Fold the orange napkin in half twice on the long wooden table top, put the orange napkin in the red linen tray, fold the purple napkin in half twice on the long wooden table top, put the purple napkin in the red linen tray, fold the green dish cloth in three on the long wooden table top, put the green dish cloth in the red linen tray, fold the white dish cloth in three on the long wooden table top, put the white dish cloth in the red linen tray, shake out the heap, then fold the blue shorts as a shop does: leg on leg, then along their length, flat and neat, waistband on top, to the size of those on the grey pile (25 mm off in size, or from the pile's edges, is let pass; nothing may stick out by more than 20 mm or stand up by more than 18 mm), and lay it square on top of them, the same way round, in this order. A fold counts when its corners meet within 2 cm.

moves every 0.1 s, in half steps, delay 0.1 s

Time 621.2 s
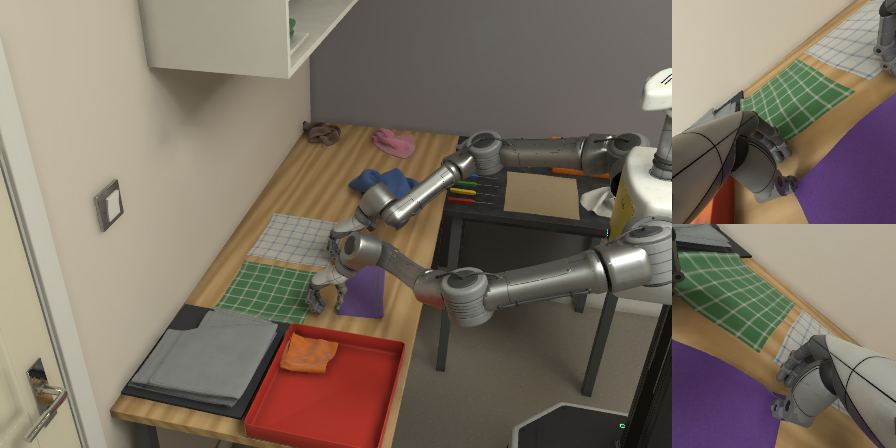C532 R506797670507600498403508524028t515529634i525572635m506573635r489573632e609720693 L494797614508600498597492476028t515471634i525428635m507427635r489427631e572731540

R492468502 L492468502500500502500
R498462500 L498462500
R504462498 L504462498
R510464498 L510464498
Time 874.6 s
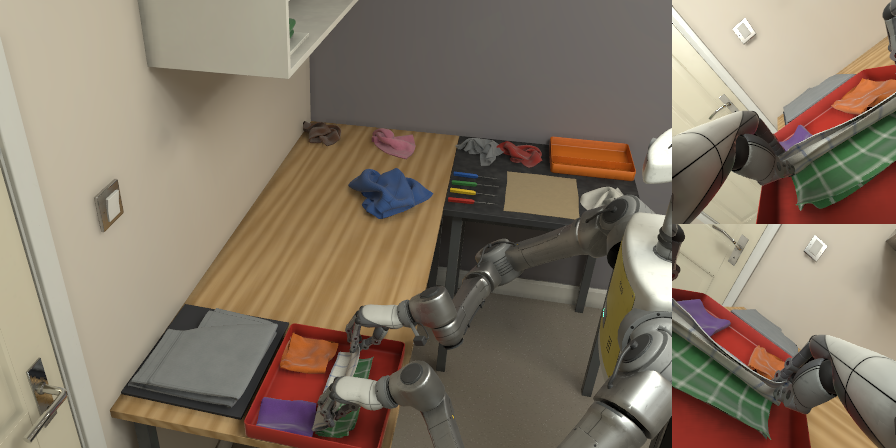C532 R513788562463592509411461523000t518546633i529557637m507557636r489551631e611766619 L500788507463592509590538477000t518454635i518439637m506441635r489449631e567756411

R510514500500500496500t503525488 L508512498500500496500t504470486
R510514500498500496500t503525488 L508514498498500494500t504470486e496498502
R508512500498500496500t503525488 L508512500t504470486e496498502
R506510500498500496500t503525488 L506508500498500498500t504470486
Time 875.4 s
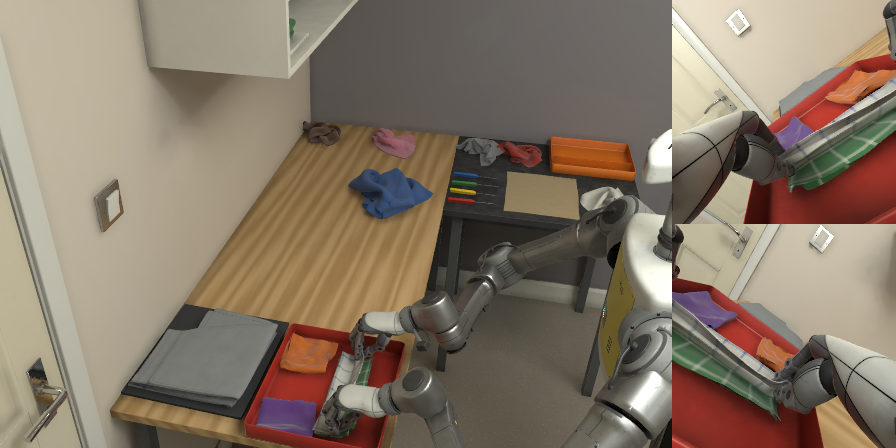C532 R516793561467594508409466523000t518546633i529557637m507557636r489551631e612768619 L502793506467594509591534477000t518454635i518439637m506441635r489449631e567757411

Rt503525488 Lt504470486
Rt503524488 Lt504470486
Rt503524488 Lt504470486
Rt503525488 Lt504470486
Rt503525488 Lt504470486
R504498502500500498500t502520491i493484493m499493496r500502500 L502498500500498498500t503475489i504519493m500507497r500497500
R504498500498500494500t500505497i495496497m500503498r500509500 L504498500498500494500t500493495i505508496m500498498r500491500
R506496500498500492500t498488500i497510499m500512499r500521502e490488504 L506496500498500492500t498511499i504494499m500490500r500478502
R506496500498500492500t497483501i497517500m500514500r500516500 L506496500498500492500t497517500i502489499m500488500r500485500
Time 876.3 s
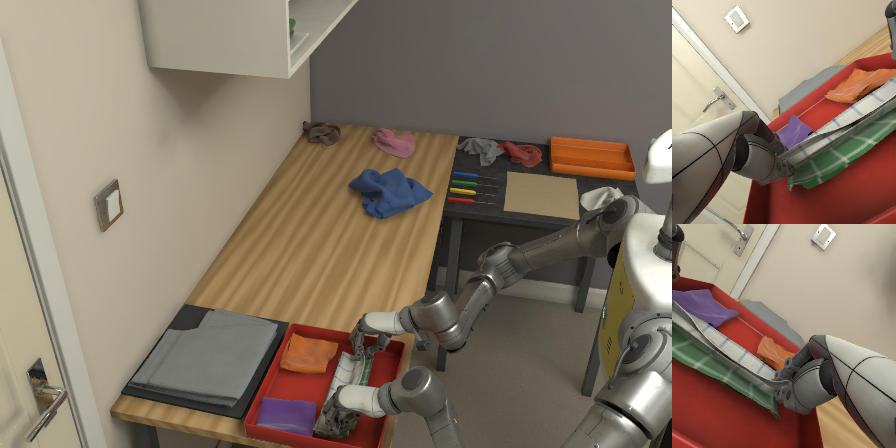C532 R516793561470595507408469523000t518546633i527559636m506560635r489557631e611767619 L502793506469595508592532477000t518454634i524439636m506439635r489443631e567756411

R506496500498500492500t497481502i498515499m500512501 L506496500498500492500t497519500i501487499m500489501r500491499
R506496498498500492500t498491501i499508499m500505500r500504499 L508496500498500492500t498510500i501493499m500496500r500496499
R508496498498500492500t500498500i499501499m500501500 L508496500498500492500t500503500i500498500
R506496498498500492500t500501500i500499500 L506496498498500492500
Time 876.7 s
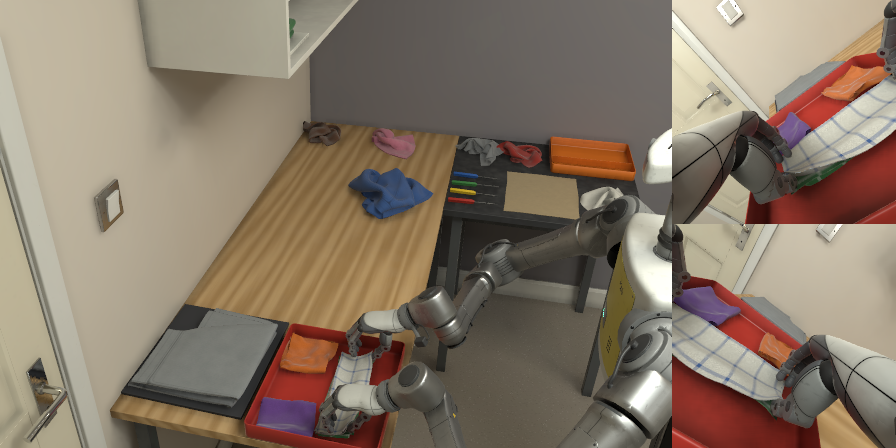C532 R517793561475597506406474524029t515528634i525573635m506573635r489571631e610765619 L503793506475597506594526477029t515472634i525427635m506427635r489429631e565754411

R506496498498500492500 L506496498498500492500
R506496500498500492500 L506496500498500492500t500499500
R504496500498500494500 L504496500498500494500
hold
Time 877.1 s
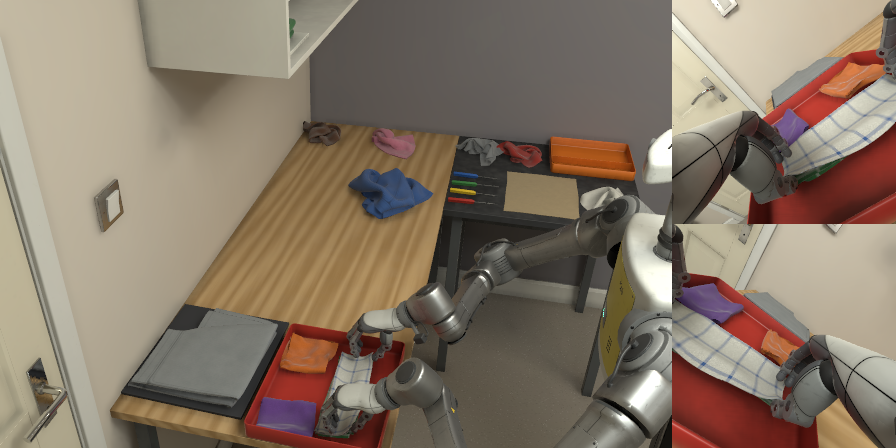C532 R518792561481598505405480524028t515529634i525572635m506573635r489572632e609764619 L505793506481598505595520476028t515471634i525427635m506428635r489427632e564753412

R502498500
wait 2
R506498500500500498500 L506498500500500498500
R510498498500500496500 L510498500498500496500
R514498498498500492500 L514496498498500494500
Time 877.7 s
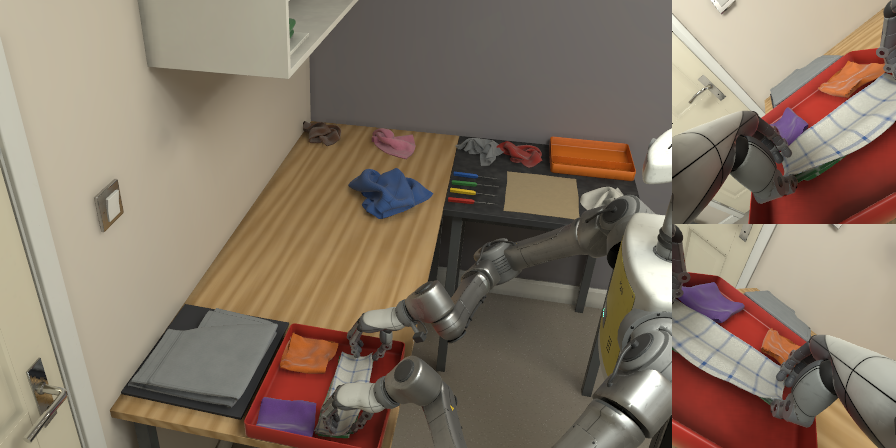C532 R519792560483598504405482524028t515529634i525572635m506573635r489572632e608764619 L505793505482598505595518476027t515471634i525427635m506428635r489427632e564752411

R518498496498500490500 L518496496498500490500
R520494496498500488500 L520494496496500488500
R518492496498500488500 L518492498496500486500
R514486498496500488500 L514486498498500488500
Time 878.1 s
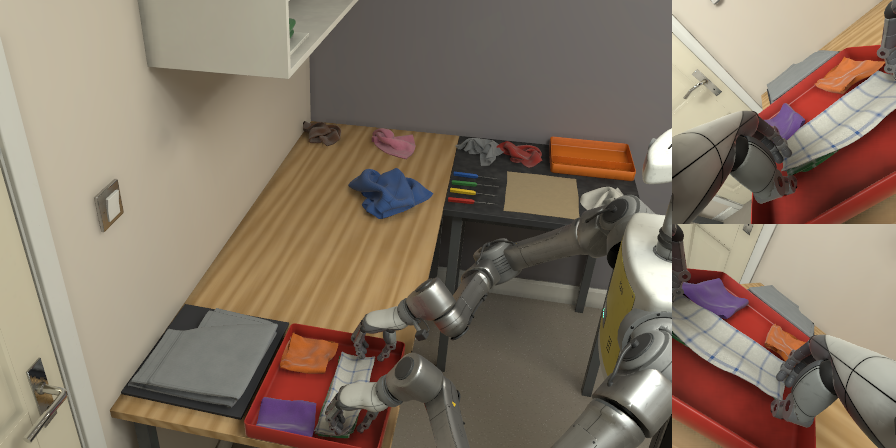C532 R523792560490599503404489524028t515529634i525572635m506573635r489572632e608764619 L509792505490599502596511476027t515471634i525428635m506428635r489427632e563750411

R512476498498500490500 L512476498498500490500e484474502
R508472500498500492500 L508470498498500492500
R504472500 L504470500
R502472500500500498500 L502472500498500498500
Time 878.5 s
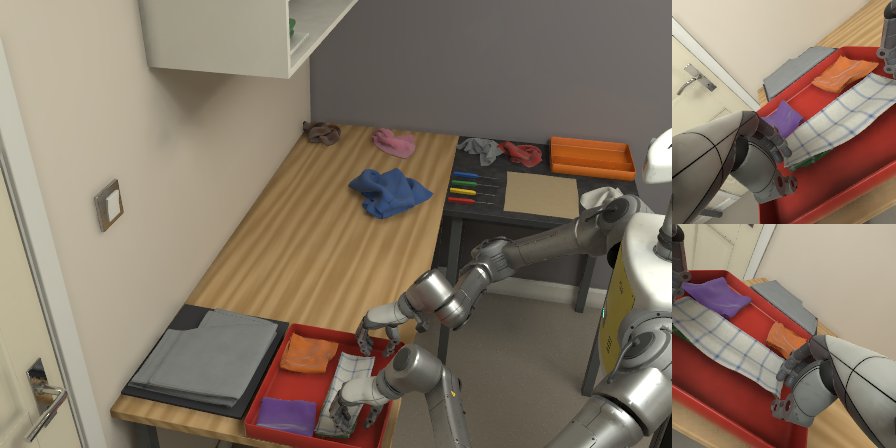C532 R525788559496600501403496525028t515529634i525572635m506573635r489572632e606762619 L511787504496600501597504476027t515471634i525428635m506428635r489427632e560746411

R500472500500500498500e484482502 L500474500498500498500
R500474502 L500474502
R500474502500500498500 L500474502500500498500
R498472500 L498472502
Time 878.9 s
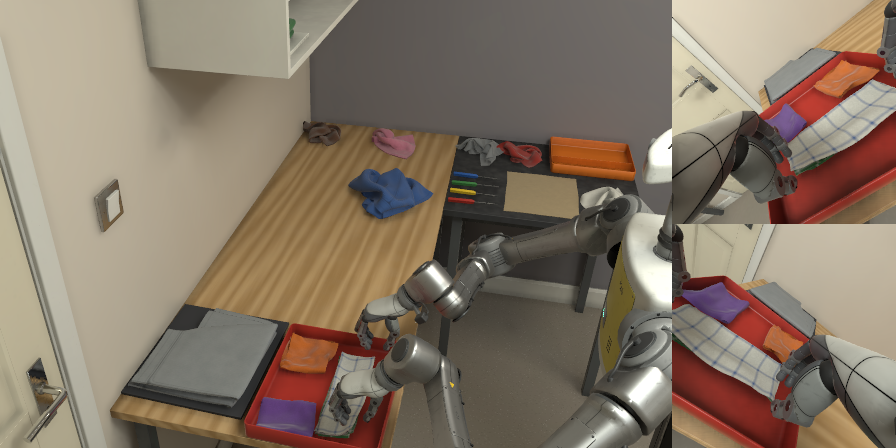C532 R524782559498600501403498525028t515529634i525572635m506573635r489572632e603759619 L511782504498600501597503476027t515471634i525428635m506428635r489427632e559743411

R496472502 L496472502
R494474502500500498500 L494472502500500498500
R492474502 L492474502
R492474504 L490474502498500498500
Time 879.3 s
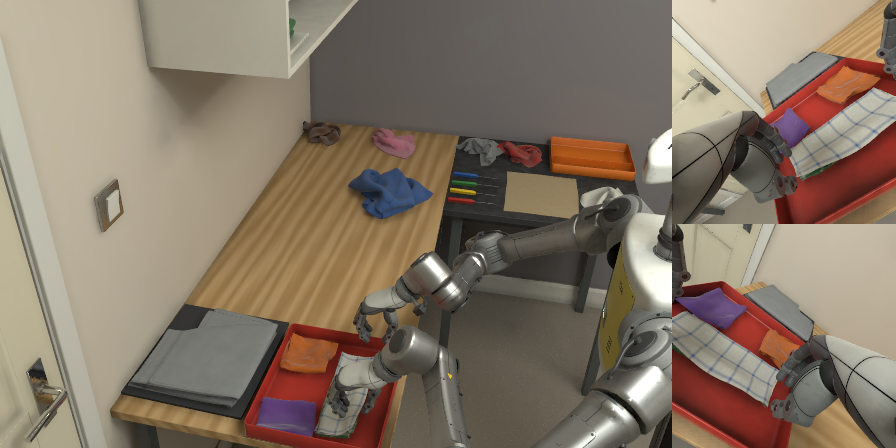C532 R523777559499600500403499525028t515529634i525572635m506573635r489572632e600756619 L509777504499600501597501476027t515471634i525428635m506428635r489427632e557740412

R492476504500500498500 L490476504
R492480504 L492480504
R492484502 L494484502
R496490502 L496488502
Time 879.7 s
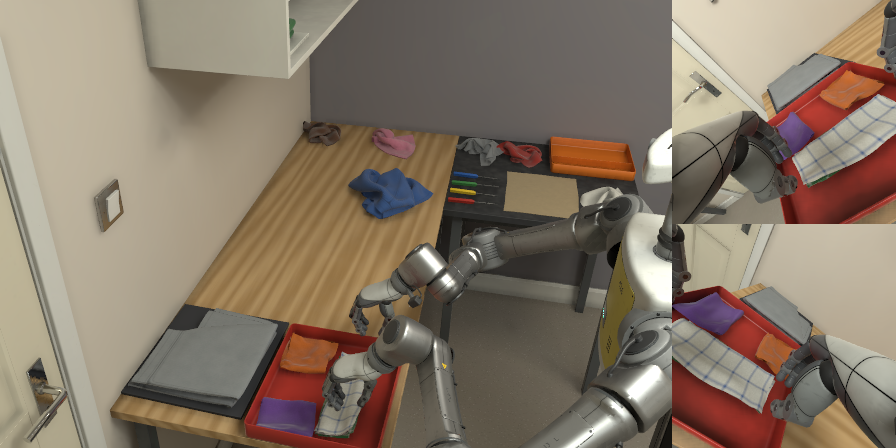C532 R521773560500600500403500525028t515529634i525572635m506573635r489572632e598753618 L507773505500600500597500476027t515471634i525428635m506428635r489427632e555738413

hold
hold
R502498500
B500498500
B501492500
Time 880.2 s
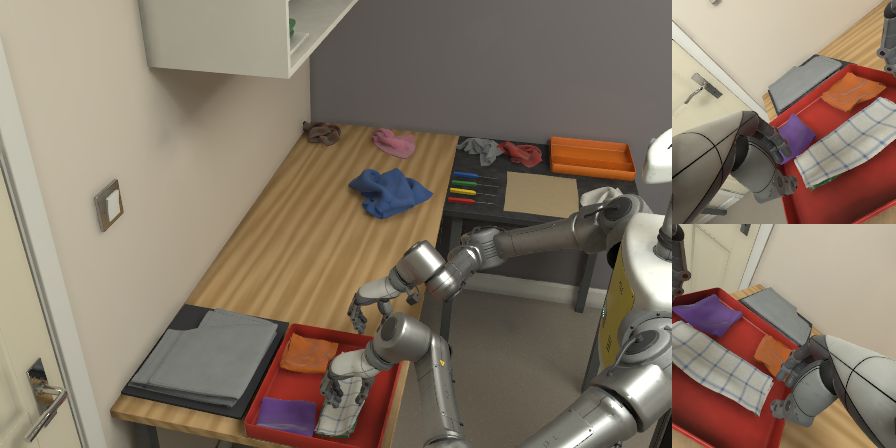C532 R520772560500600500403500525028t515529634i525572635m506573635r489572632e598753619 L506772505500600500597500476027t515471634i525428635m506428635r489427632e555737414

B502483501
B503474501
R504500508498500500500 B503465501
B504457501
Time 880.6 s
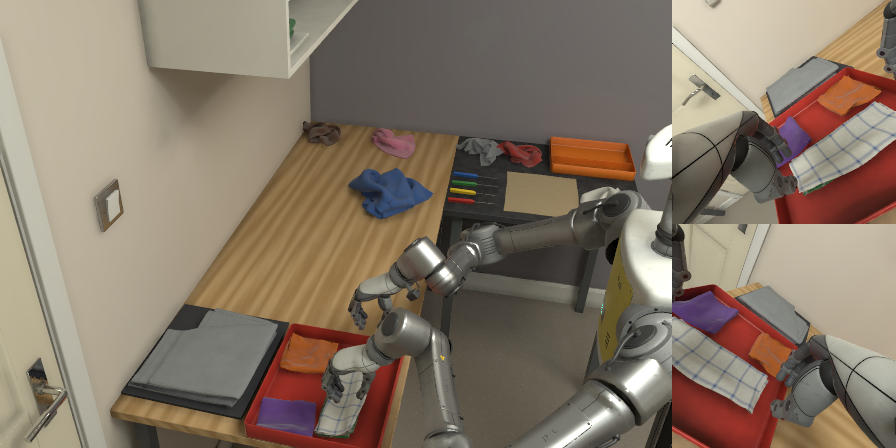C532 R521772568500600501403500524028t515529634i525572635m506573635r489572632e599753629 L507772513500600500597500476027t515471634i525428635m506428635r489427632e556737424

L504498502 B505451501
B505445501
B506440501
B506435501
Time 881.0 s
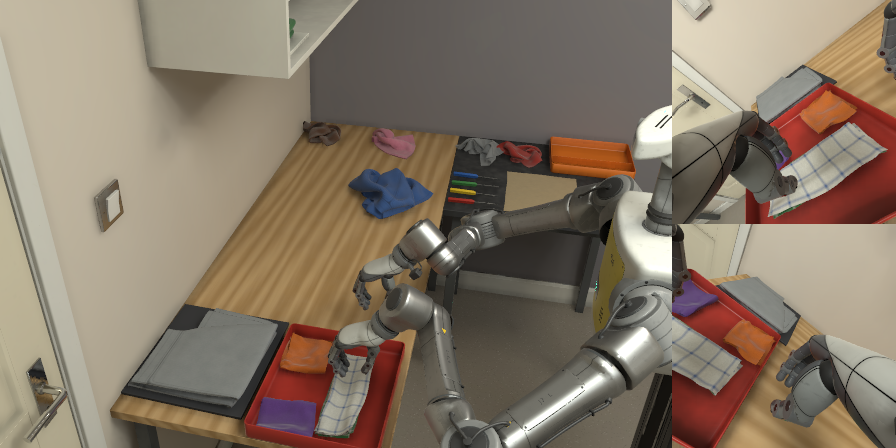C532 R525772589500600500403500524028t515529634i525572635m506573635r489572632e603753651 L511772534500600500597500476027t515471634i525428635m506428635r489427632e560737446

B507431501
R502498502 B507429502
B507429502
B507428502
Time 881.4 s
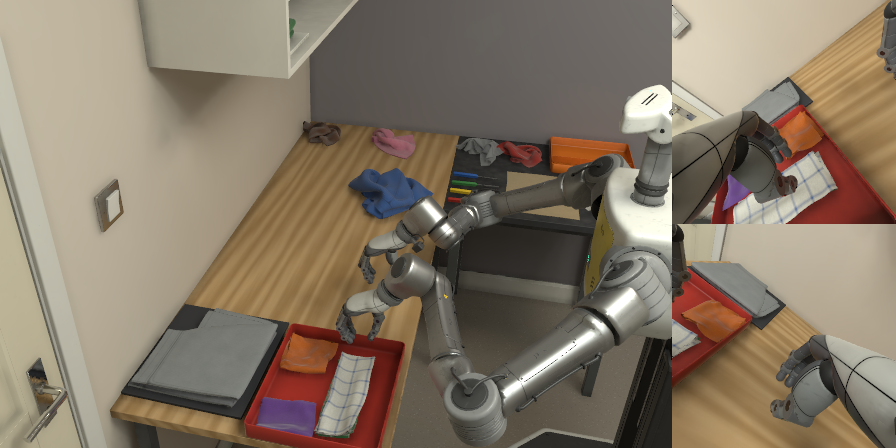C532 R529772618500600500403500524028t515529634i525572635m506573635r489572632e607753680 L516772563500600500597500477027t515471634i525428635m506428635r489427632e565737475

B507429501
B507432501
B506435501
R502498500 B506440501
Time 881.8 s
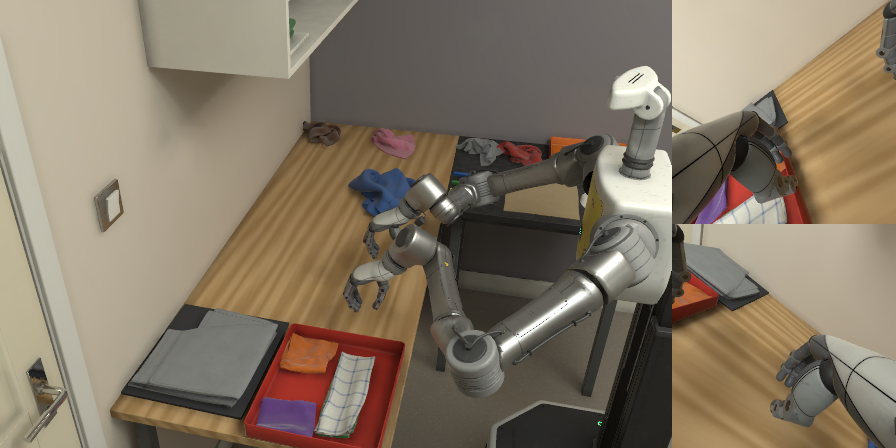C532 R533772647500600500403500523028t515529634i525572635m506573635r489572632e610753709 L520772592500600500597500477027t515471634i525428635m506428635r489427632e570737504

B505445501
B505451501
B504458501
B504466501
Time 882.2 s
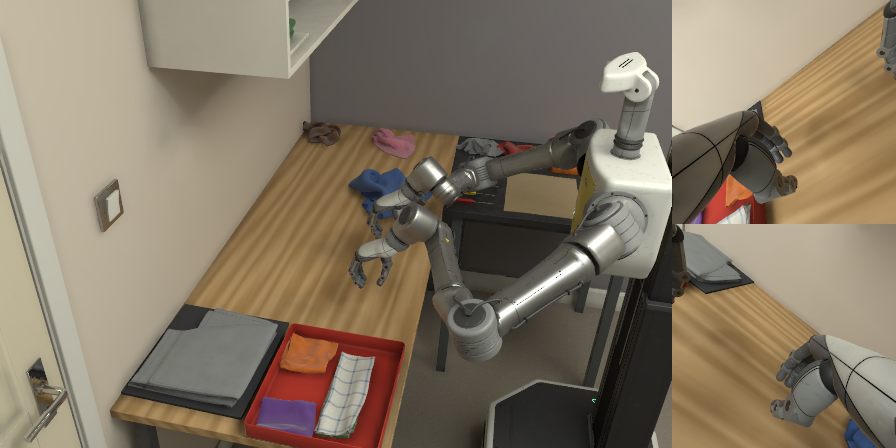C532 R537772669500600500403500523028t515529634i525572635m506573635r489572632e613753730 L524772614500600500597500477027t515471634i525428635m506428635r489427632e573737525

B503474501
B502483501
B500491500
hold
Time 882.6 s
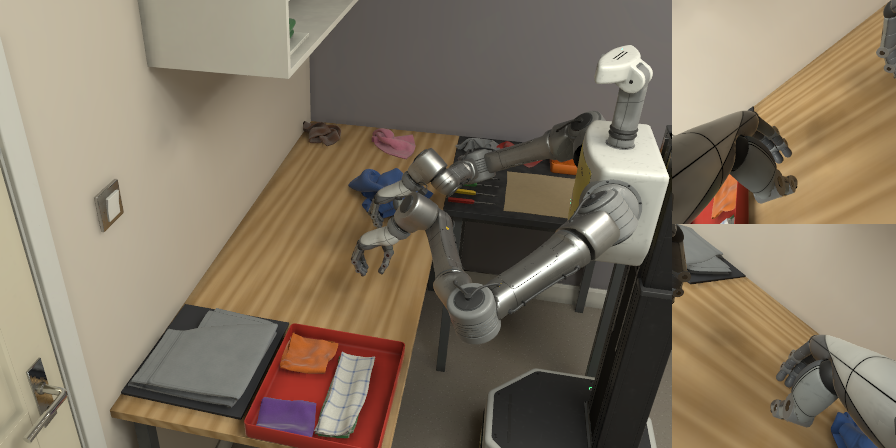C532 R538772678500600500403500523028t515529634i525572635m506573635r489572632e614753738 L525772623500600500597500478027t515471634i525428635m506428635r489427632e575737532

hold
hold
hold
hold
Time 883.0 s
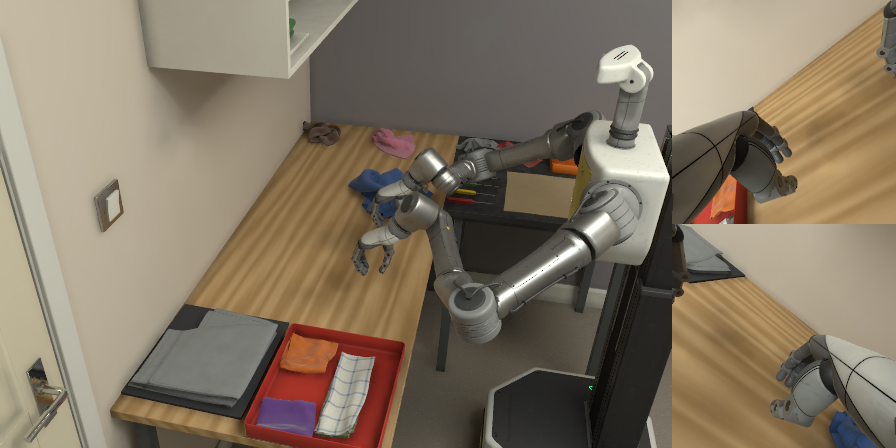C532 R538772678500600500403500523028t515529634i525572635m506573635r489572632e614753738 L525772623500600500597500478027t515471634i525428635m506428635r489427632e575737532

hold
hold
R506492512t500499500i500501500m500501500r500502500 L502496504t500501500i500499500m500499500r500499500
R510486526500502500500t499495500i500505500m500505500r500505500 L502494510500502500500t499505500i500496500m500495500r500495500
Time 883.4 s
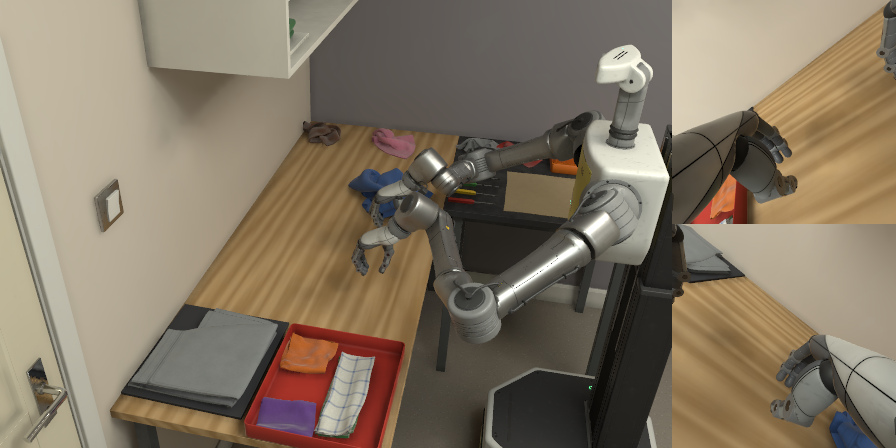C532 R538772678500600500403500523028t515529634i525572635m506573635r489572632e615753739 L525772623500600500597500478027t515471634i525428635m506428635r489427632e575737533

R516480542500504498500t499492500i500508500m500508500r500508500 L502490516500504500500t499508500i500492500m500492500r500492500
R520476554500504498500t498490500i500510500m500510500r500510500 L502488520500504500500
R522472566500506498500t498489500i500511500m500511500r500511500 L502486524500506500500
R522470570498506498500t498489500i500511500m500511500r500511500 L502484526500506500500i500499500
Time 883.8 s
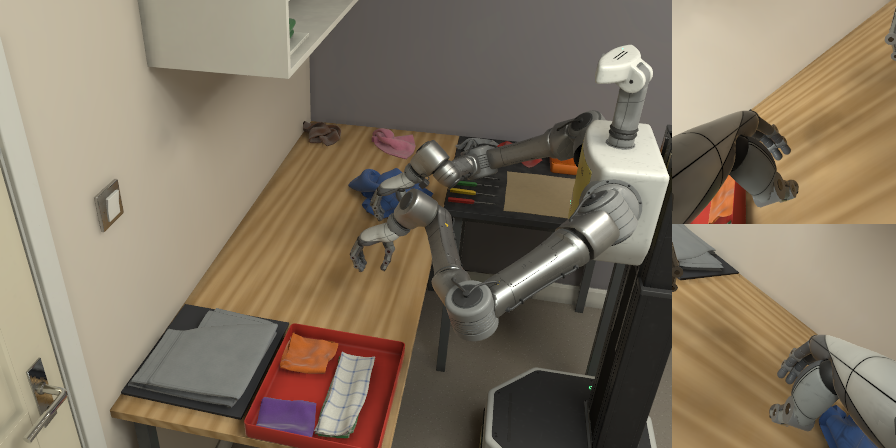C532 R541768688501600500403501525046t514520634i525582635m506582635r489582632e619751746 L525770626500600500597500475042t514478634i525420635m506420635r489420632e573737536

R524470572498506498500 L500484526500506500500
R524472574500506498500e532478548 L502486526500506500500
R522472576500506498500 L502484526500506500500
R522474574500506498500 L500484524500506502500
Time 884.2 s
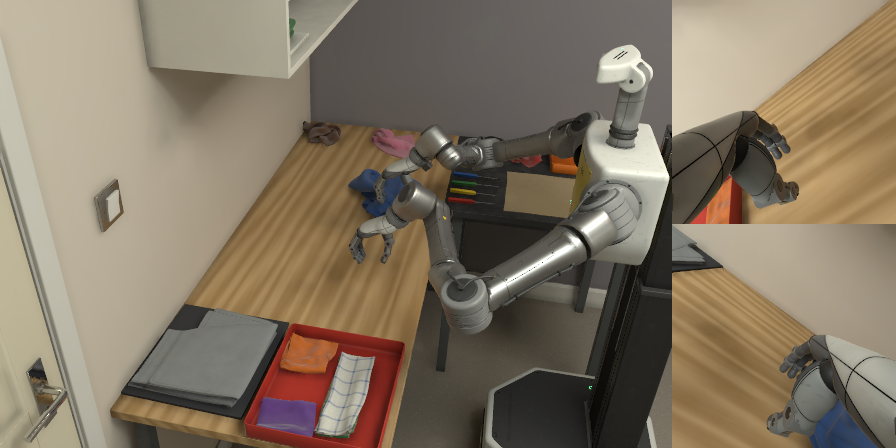C532 R546762703502600499404502530064t512511634i525591635m506591635r488591632e627748756 L525767632500600500596500470043t514479634i525420635m506420635r489419632e570735540

R522476574500506498500 L500486524500506502500
R520476574500506496500 L502486526500506500500
R520478574500508498500 L502484526500506500500
R520482576500508498500 L500484524500506500500
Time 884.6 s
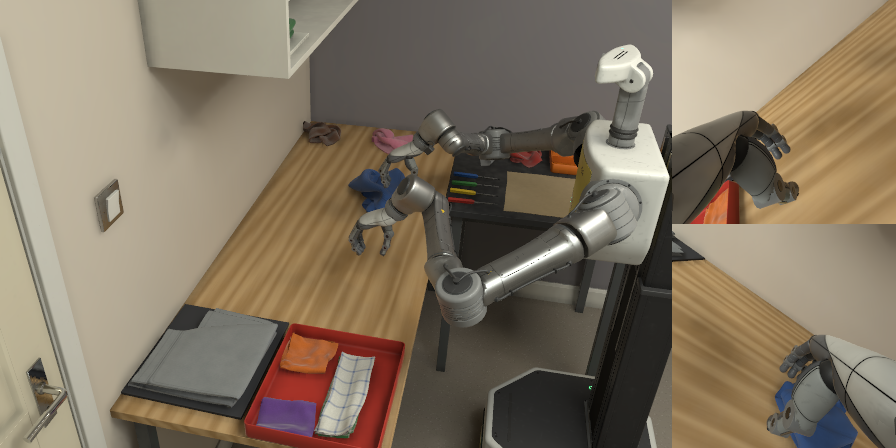C532 R550757719504600498406504534064t512511634i525591635m506591635r488591632e635744764 L525764638500600500594500466043t514479634i525420635m506420635r489419632e568734544

R518482576500506498500 L500484524500506500500
R516482576500504496500 L502484524502506500500
R516484576500504496500 L502486524502506500500
R518486576500504496500 L500486524500506500500
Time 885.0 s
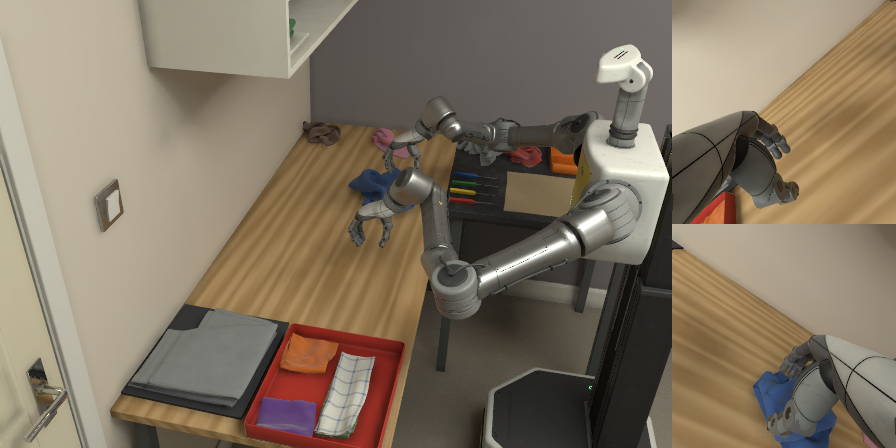C532 R554754736506600497407506537064t512511634i525591635m506591635r489591632e644740771 L525762643500600500593500462043t514479634i525420635m506420635r489419632e566733549

R518488576498504498500 L500484524500506500500
R516488576498504498500 L502484524500506500500
R516488576500504496500 L502486524500506500500
R516488576500504496500 L500486524500506500500
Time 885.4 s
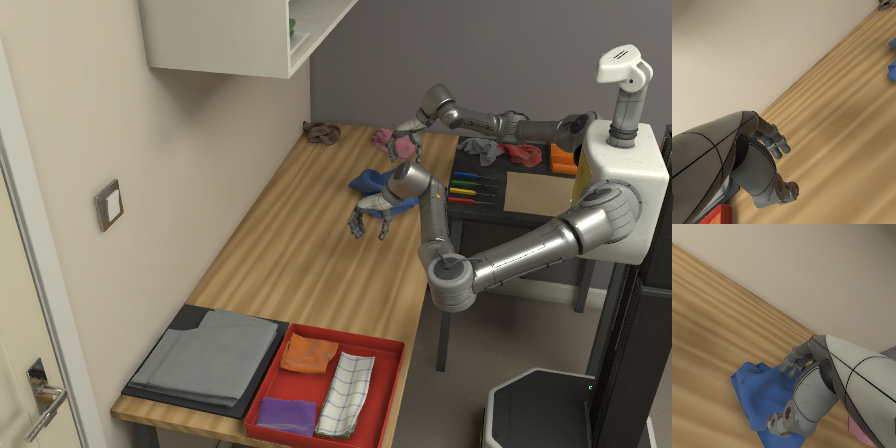C532 R557752752508600496409509540064t512511634i525591635m506591635r489591632e652736776 L524759649500600500591500458043t514479634i525420635m506420635r489419632e564731553

R516490576500504496500e530474520 L500486522502506500500
R516490576500504496500 L500484522502506502500e492486518
R514490572500504496500 L502484522500506502500
R512492562 L502486518500506500500
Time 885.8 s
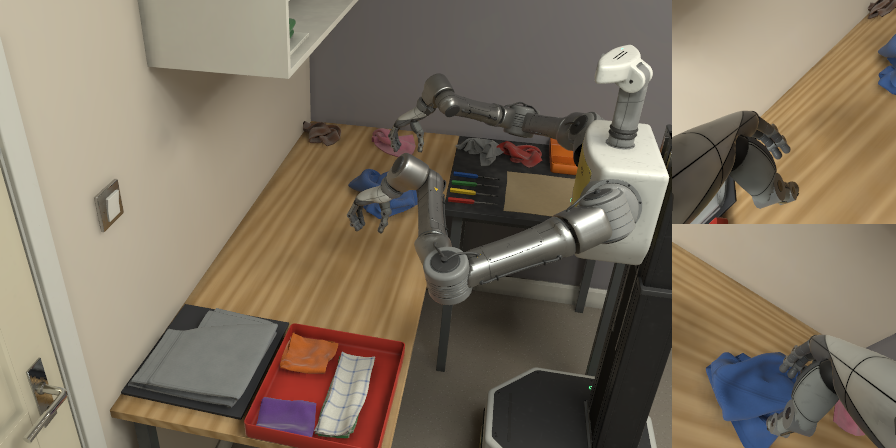C532 R561750769511599495410512542064t512511634i525591635m506591635r489591632e659730780 L524756654500600500589500454043t514479634i525420635m506420635r489419632e563728557

R510496548500502498500 L500492512
R506496534 L500492508502502500500
R504496516 L502494504
hold
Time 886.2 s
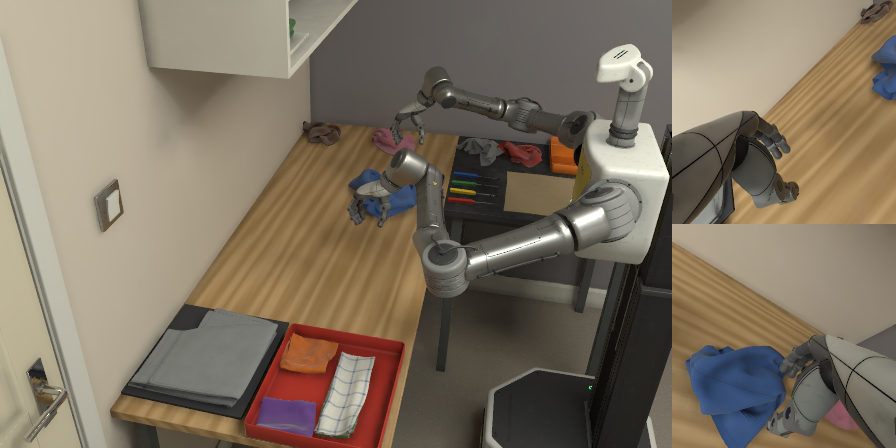C532 R562750779513599494411514543064t512511634i525591635m506591635r489591632e661729781 L524754657500600500588500452043t514479634i525420635m506420635r489419632e562727559

hold
hold
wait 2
R502498496 L500498496
R502496494 L500498494
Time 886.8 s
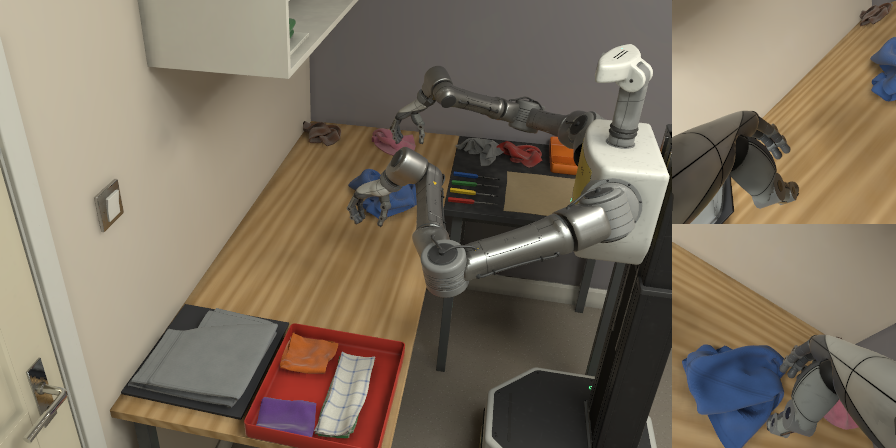C532 R562749779512599494411514543064t512511634i525591635m506591635r489591632e661729781 L524754657500600500588500452043t514479634i525420635m506420635r489419632e562727559

hold
hold
hold
R492502492498502500500
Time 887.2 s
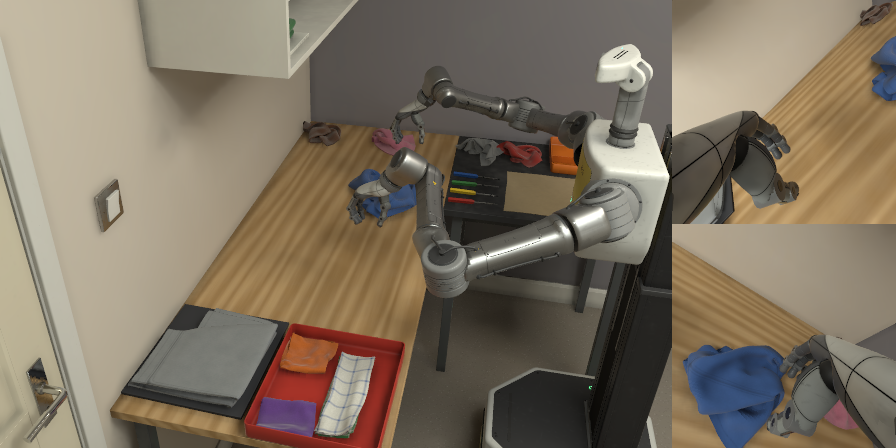C532 R562749779512599494411514543064t512511634i525591635m506591635r489591632e661729781 L524754657500600500588500452043t514479634i525420635m506420635r489419632e562727559

R482508484498504500500
R472516476500506498500
R466522472500508498500
R458524468500508498500
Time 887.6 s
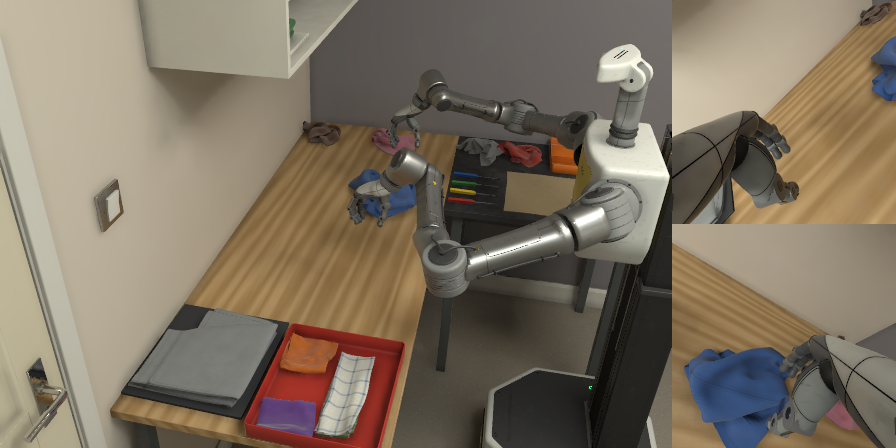C532 R556753775513599493413515547064t512511634i525591635m506591635r489591632e655731779 L524754657500600500588500452043t514479634i525420635m506420635r489419632e562727559

R454528464500508498500
R452528462498510498500
R452528462498510498500
R452528462500508498500
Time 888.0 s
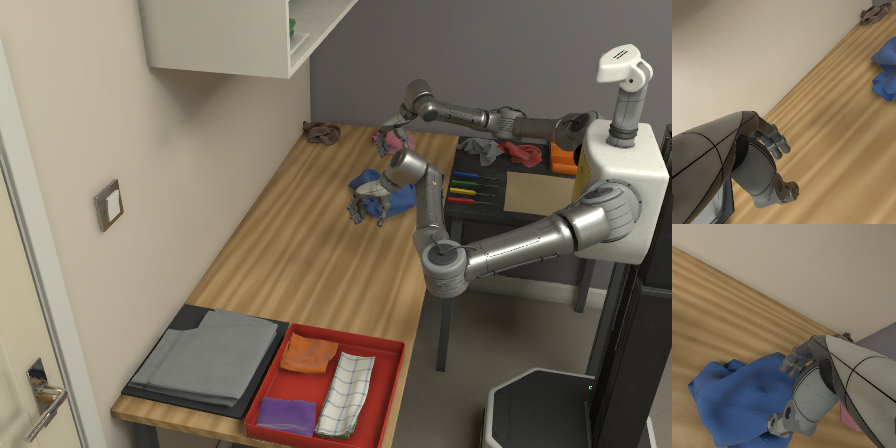C532 R546759768515598490417518553064t512511634i525591635m506591635r489591632e643735773 L524754657500600500588500452043t514479634i525420635m506420635r489419632e562727559

R452528462500508500500
R452528462500510500500
R454528464500510498500
R456526466500508498500
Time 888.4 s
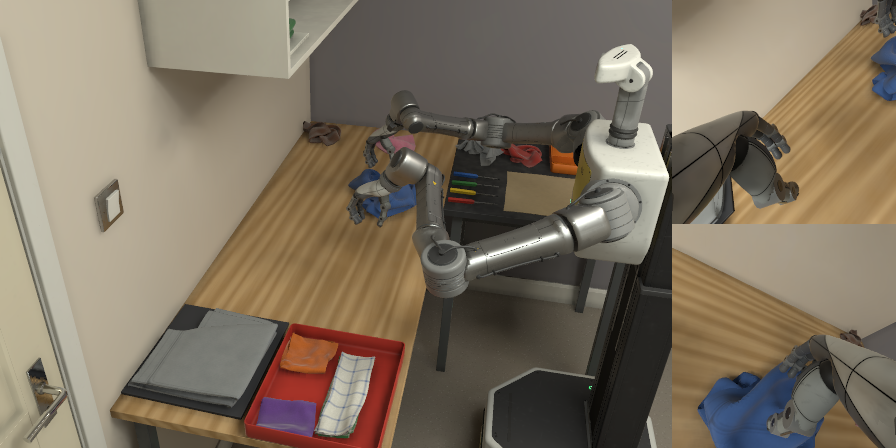C532 R536766760516598488421520558064t512511634i525591635m506591635r489591632e632738765 L524754657500600500588500452043t514479634i525420635m506420635r489419632e562727559

R460522468500508500500
R470518476500506500500
R480510482500504500500
R492504490
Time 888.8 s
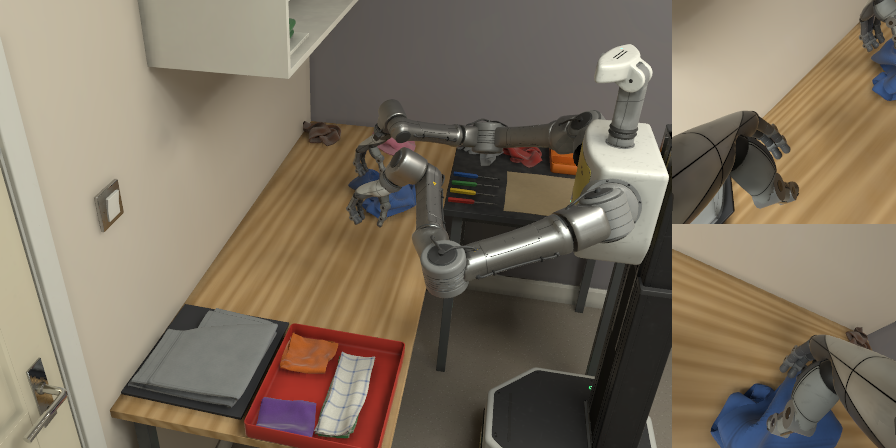C532 R528770755517598487424521561064t512511634i525591635m506591635r489591632e625739759 L524754657500600500588500452043t514479634i525420635m506420635r489419632e562727559

hold
R502498498500500502500
hold
Rt501503500i500498500m500498500r500498500
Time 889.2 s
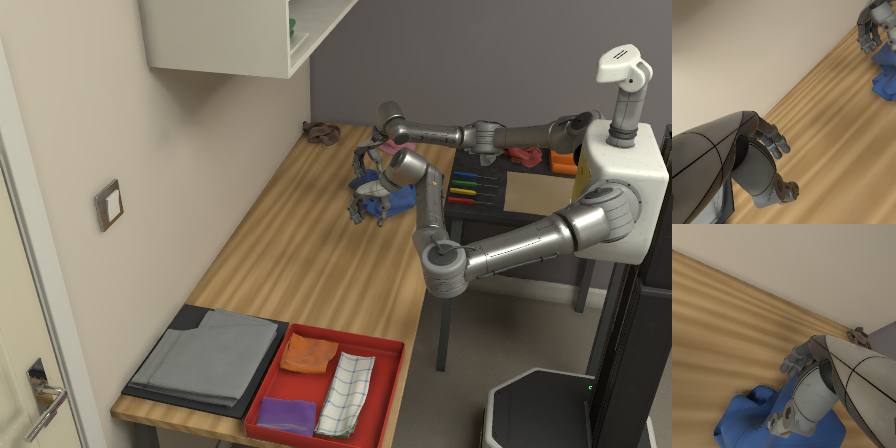C532 R528770755516598487424521561064t512511634i525591635m506591635r489591632e625739759 L524754657500600500588500452043t514479634i525420635m506420635r489419632e562727559

R500502498500498502500t501507500i500494500m500495500r500495500
R500510498502496504500t502510500i500491500m500492500r500492500
R498518496504492504500t501505500i500495500m500490500r500495500
R496522494504488506500t501503500i500495500m500495500r500495500
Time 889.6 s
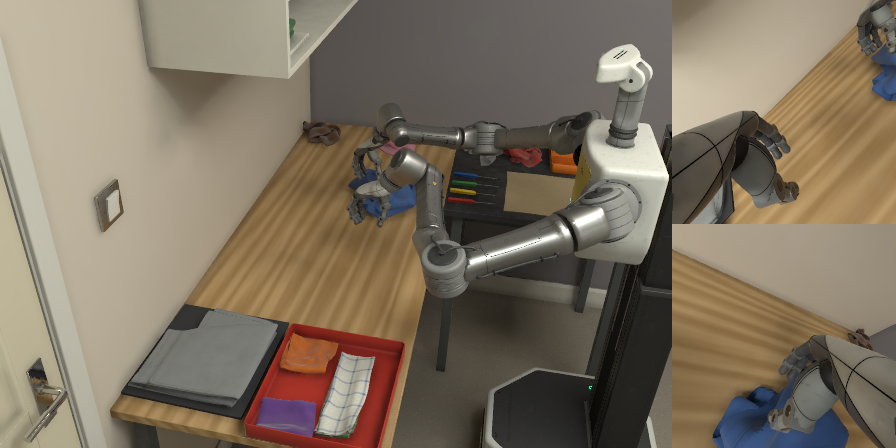C532 R527773755515598489422518559048t513519634i525583635m506583635r489585632e626741759 L524754657500600500588500452043t514479634i525420635m506420635r489419632e562727559

R496526494504486508500t501503500i500496500m500496500r500495500
R496530496506486510500t500506499m500499500
R498532498506486510500t500499500i500500501r500499500
R498532496506486510500t500499500i500501500r500499500
